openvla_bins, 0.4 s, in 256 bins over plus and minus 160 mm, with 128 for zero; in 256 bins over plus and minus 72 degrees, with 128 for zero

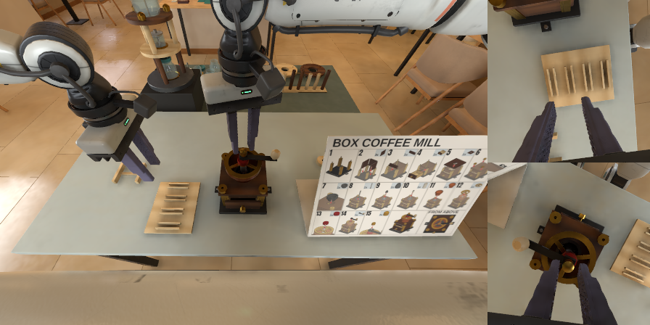R -2 -40 405, 0 59 81, -96 22 -16, 27. L -233 16 430, 0 58 81, -1 81 -58, 38. Base. Head 0 54. Camera 537, 0 -58 -81

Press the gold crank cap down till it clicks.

128 134 137 128 128 128 54 128 128 128 128 128 128 76 128 128 128 128 128
